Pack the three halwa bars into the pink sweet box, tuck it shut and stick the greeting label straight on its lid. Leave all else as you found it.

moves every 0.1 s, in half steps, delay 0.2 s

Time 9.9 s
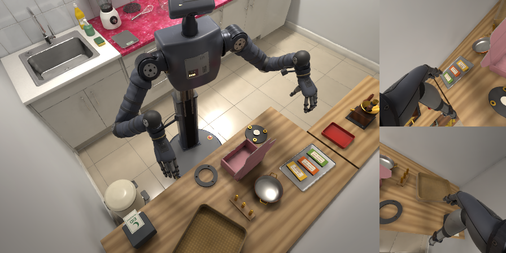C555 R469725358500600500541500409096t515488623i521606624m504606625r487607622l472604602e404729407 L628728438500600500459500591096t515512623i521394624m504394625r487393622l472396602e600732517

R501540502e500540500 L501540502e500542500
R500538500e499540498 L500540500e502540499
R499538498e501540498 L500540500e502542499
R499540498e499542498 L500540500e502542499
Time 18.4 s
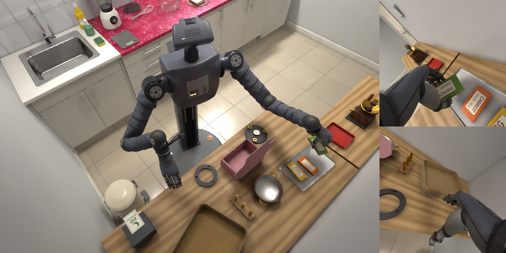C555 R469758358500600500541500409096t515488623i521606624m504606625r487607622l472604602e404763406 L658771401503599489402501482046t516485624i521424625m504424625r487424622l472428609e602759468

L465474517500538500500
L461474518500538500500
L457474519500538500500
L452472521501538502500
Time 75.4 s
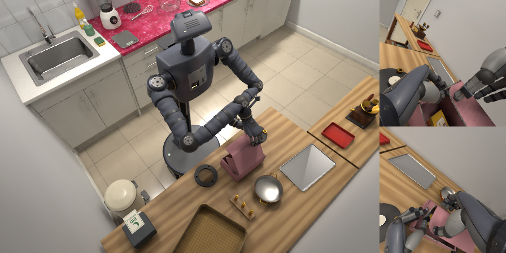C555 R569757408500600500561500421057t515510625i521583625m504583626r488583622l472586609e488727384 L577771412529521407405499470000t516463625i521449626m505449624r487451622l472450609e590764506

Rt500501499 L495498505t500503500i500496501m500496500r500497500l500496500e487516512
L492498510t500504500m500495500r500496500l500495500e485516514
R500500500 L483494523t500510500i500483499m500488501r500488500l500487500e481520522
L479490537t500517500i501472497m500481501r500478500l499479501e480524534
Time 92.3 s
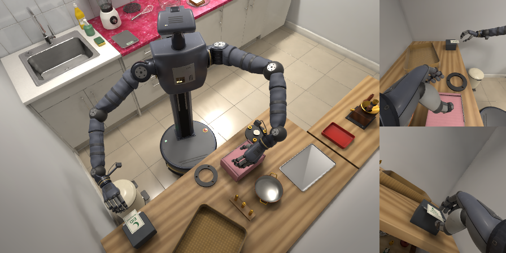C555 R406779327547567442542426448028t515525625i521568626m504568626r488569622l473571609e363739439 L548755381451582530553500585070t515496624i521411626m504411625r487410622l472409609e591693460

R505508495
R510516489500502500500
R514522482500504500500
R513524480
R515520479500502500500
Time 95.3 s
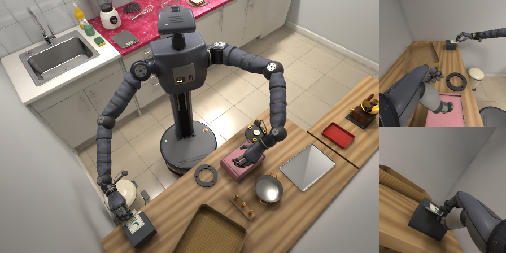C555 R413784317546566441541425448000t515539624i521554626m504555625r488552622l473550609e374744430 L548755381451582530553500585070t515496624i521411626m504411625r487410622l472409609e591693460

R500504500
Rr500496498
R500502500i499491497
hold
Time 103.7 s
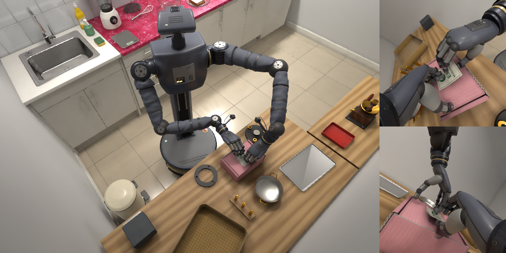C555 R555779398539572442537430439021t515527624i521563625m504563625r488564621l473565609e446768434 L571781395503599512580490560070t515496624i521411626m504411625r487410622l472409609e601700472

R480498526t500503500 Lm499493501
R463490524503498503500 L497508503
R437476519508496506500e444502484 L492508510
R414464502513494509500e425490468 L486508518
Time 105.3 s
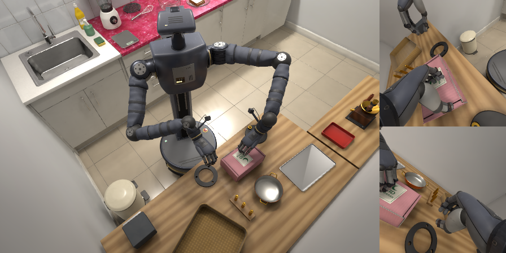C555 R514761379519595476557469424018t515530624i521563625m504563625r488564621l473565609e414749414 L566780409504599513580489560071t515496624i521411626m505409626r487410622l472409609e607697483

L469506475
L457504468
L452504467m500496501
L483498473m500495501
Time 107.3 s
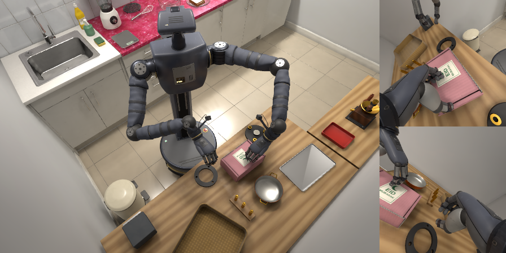C555 R515761380519595475557469424018t515530624i521563625m504563625r488564621l473565609e415749415 L574779398503599513580490560071t515496624i521411626m504409625r487410622l472409609e604701476

L467506476
L457504468
L452504467
L462504475m500496501
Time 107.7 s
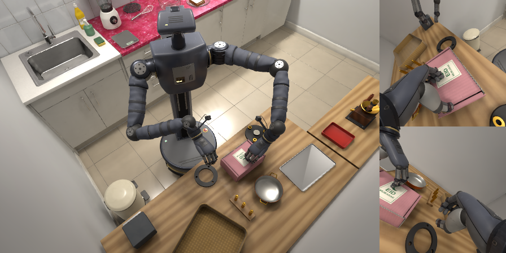C555 R515761380519595475557469424018t515530624i521563625m504563625r488564621l473565609e415749415 L571781396503599513580490560069t515496624i521411626m504413625r487410622l472409609e603702475

L480504487
Lm501495501
Lm501494501
hold
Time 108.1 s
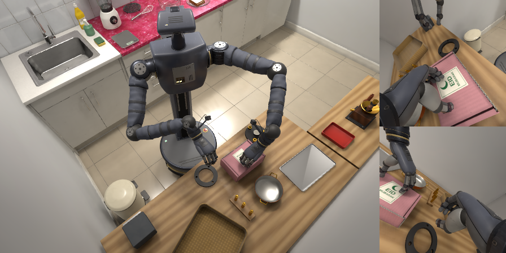C555 R515761379519595475557469424018t515530624i521563625m504563625r488564621l473565609e415749415 L565781391503599513580490560069t515496624i521411626m504414625r487410622l472409609e600702469

Lm500494501
Lm500493501
R497502497
hold
Lm499493500
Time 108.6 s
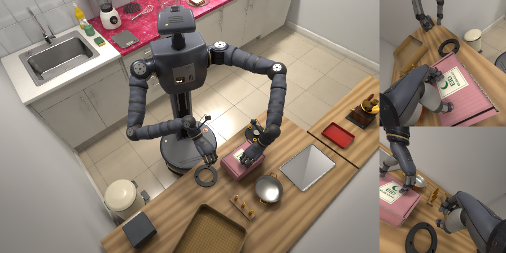C555 R515761380519595475557469424018t515530624i521563625m504563625r488564621l473565609e415749415 L566781391503599513579490560069t515496624i521411626m504412625r487410622l472409609e600702469

hold
hold
Rt500491500i500509500m500509500r500509500l500509500 L498496501m500495501e497490497
Rt500483500i500517500m500513500r500517500l500513500 L500484500m500496501
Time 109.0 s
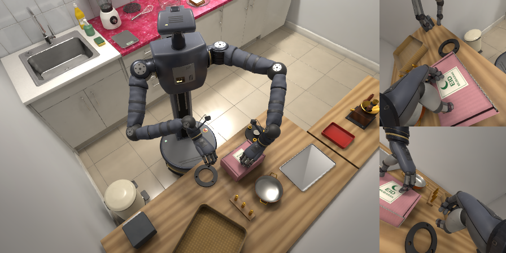C555 R514761379519595475557469424018t515530624i521563625m504563625r488564621l473565609e414749415 L566781391503599512580490560071t515496624i521411626m504409625r487410622l472409609e600702469

Rt500480500i500520500m500518500r500516501l499520500 L505466503m500500501
R500500500m500514500r500513500l500514500 L516450512m500504499
L536444526m500505499
L555446537
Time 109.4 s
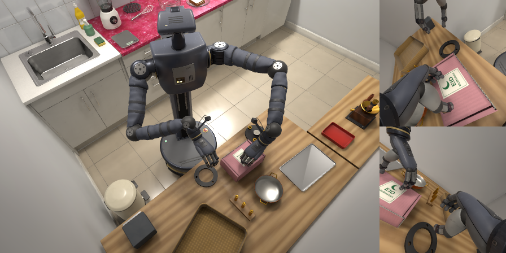C555 R514761379519595475557469424053t515512625i521582625m504580625r488580622l472584610e414749415 L566776392504599513580489559072t515496624i521411626m504406626r487410622l472409609e600699470

L565450545
L565450545
L563450545
L563450544
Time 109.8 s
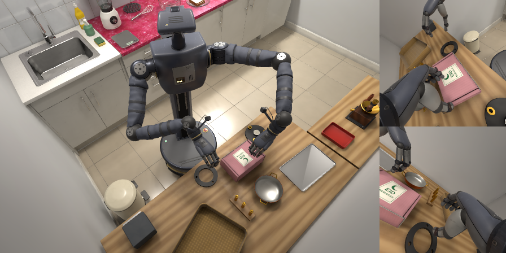C555 R515761379519595475557469424062t515508625i521585625m504585625r487585621l473587610e414749415 L578765400503599513580490560070t515496624i521411626m504410625r487410622l472409609e605695480

L555458537
L542468528
L522482515
L507494504
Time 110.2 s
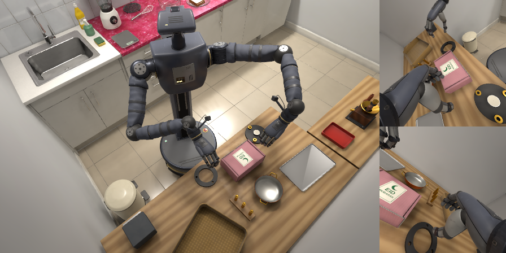C555 R514761379519595475557469424062t515508625i521585625m504585625r487585621l473587610e414749415 L590755409503599513580490560070t515496624i521411626m504410625r487410622l472409609e609693491

hold
hold
hold
hold
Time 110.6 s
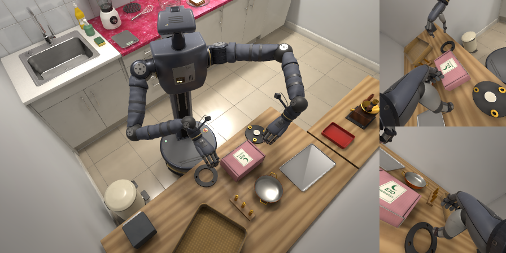C555 R514761379519595475557469424062t515508625i521585625m504585625r487585621l473587610e414749415 L592754410503599513580489560070t515496624i521411626m504410625r487410622l472409609e610693493

R501498502
R501498502
hold
hold
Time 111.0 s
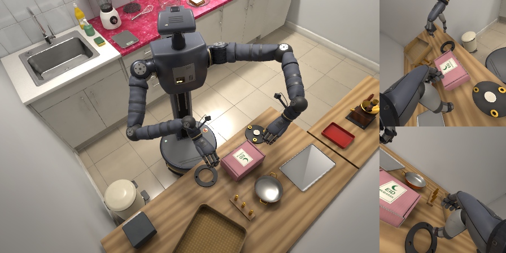C555 R515761379519595475557469424062t515508625i521585625m504585625r487585621l473587610e414749415 L592754410503599513580489560070t515496624i521411626m504410625r487410622l472409609e610692493

hold
hold
hold
hold
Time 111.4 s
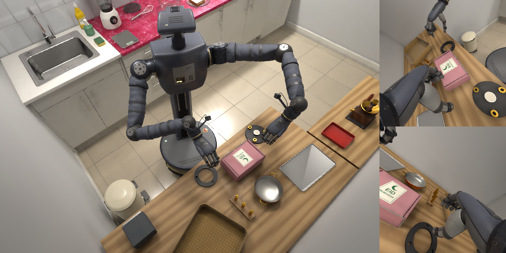C555 R515761379519595475557469424062t515508625i521585625m504585625r487585621l473587610e414749415 L592754410503599513580489560070t515496624i521411626m504410625r487410622l472409609e610692493

done
